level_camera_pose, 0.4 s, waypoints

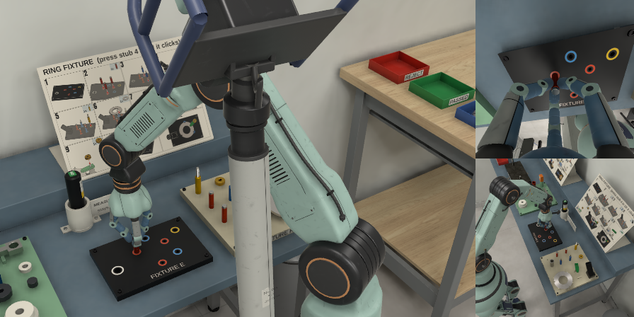R -223 936 1026, 2 100 0, 99 -2 -15, 9, tips 0 -11 146, 11 7 146, -12 6 146. Base. Camera 978, 1 57 82, 100 -2 0
R444734506502600500599498485009t500500500i500500500m500500500 B500500500

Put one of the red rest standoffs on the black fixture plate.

R444734506501600502579498561023t500492500i507502500m496503501
